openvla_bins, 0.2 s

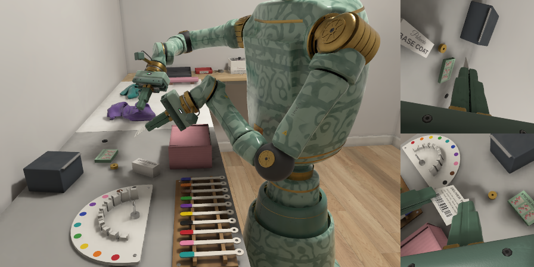R -190 -90 975, -30 88 -36, -90 -14 40, 0. L -150 -22 912, -86 48 16, -51 -79 -36, 0. Base. Camera 468, -2 -93 -37

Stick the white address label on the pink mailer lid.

131 127 129 128 128 128 4 128 128 128 128 128 128 2 128 128 128
